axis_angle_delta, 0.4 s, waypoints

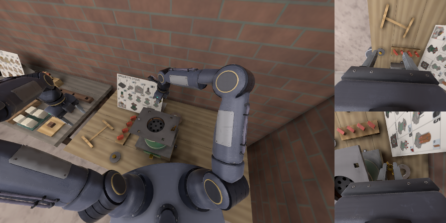R 551 22 1039, 14 24 -96, 87 -49 1, 16. L 401 449 1106, 0 0 -100, 92 -39 0, 72. Base. Camera 45 -4 1592, 60 -4 -80, -6 -100 0

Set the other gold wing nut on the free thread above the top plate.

right position: -9.5 8.4 4.8; rotation: -0.01 0.01 1.00 10.4; gripper: 0.0
left position: 0.0 0.0 0.0
base: 0.0 0.0 0.0
